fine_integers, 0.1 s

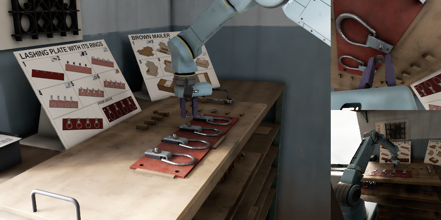R 650 -162 888, 0 -1 -100, 77 64 -1, 23. Base. Camera 256 816 1187, 41 -87 -26, -91 -42 -2
64953,-16153,88844,13348,28433,-197,2260,0,0,0

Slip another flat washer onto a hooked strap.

65099,-15756,88244,13216,28499,-168,0,-21,6,-1
